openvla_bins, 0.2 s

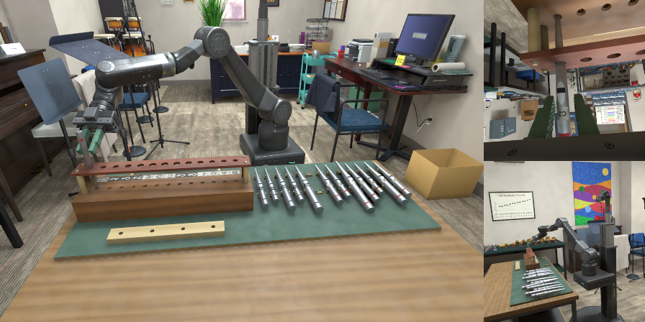R -423 -32 750, -3 85 -52, 100 2 -4, 24. Base. Camera 541, 0 -88 -48

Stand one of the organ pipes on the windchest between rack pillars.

128 127 129 128 128 128 68 128 128 128
